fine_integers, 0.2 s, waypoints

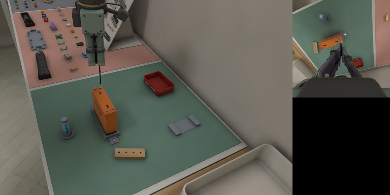R 653 59 207, 0 0 -100, 32 95 0, 2. Base. Camera 499 -463 551, 40 63 -66, 88 -47 9
65279,5851,20737,5090,30962,-18,174,0,0,0

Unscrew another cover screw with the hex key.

65461,6110,20737,12681,28705,-33,1,-19,-1,0
